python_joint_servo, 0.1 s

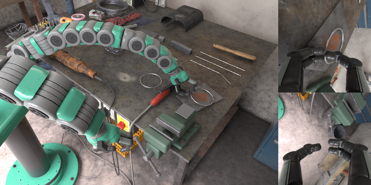R joints 6 13 3 11 13 27 -28, 765 -246 1090, 28 24 -93, 90 26 34, 16, tips 0 -17 129, 12 16 131, -12 16 131. L joints -5 22 7 9 4 13 165, 981 261 905, 65 -3 -76, 76 -4 65, 0, tips 0 9 129, 12 -7 130, -12 -7 130. Camera 917 -601 1716, -17 69 -70, 97 24 0
right.servo_j([0.112, 0.229, 0.044, 0.194, 0.225, 0.478, -0.487])
right.gripper.move(0.016)
right.move_thumb(0.000, -0.017, 0.129)
right.move_index(0.012, 0.016, 0.131)
right.move_middle(-0.012, 0.016, 0.131)
left.servo_j([-0.088, 0.385, 0.120, 0.151, 0.072, 0.227, 2.883])
left.gripper.move(0.000)
left.move_thumb(0.000, 0.009, 0.129)
left.move_index(0.012, -0.007, 0.130)
left.move_middle(-0.012, -0.007, 0.130)

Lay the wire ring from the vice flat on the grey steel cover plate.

right.move_thumb(0.000, -0.017, 0.130)
left.gripper.move(0.006)
left.move_thumb(0.000, 0.013, 0.129)
left.move_index(0.012, -0.011, 0.130)
left.move_middle(-0.012, -0.011, 0.130)
